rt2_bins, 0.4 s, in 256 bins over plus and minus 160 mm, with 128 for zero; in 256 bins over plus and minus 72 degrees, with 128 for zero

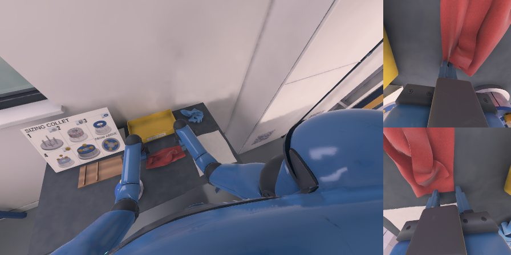R 531 -143 13, -3 0 -100, 100 -1 -3, 40. L 535 109 14, 0 0 -100, -100 1 0, 2. Base. Camera 96 -28 848, 54 -22 -81, -38 -92 0

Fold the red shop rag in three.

0 124 128 128 128 128 128 188 128 128 128 128 128 128 255 128 128 128
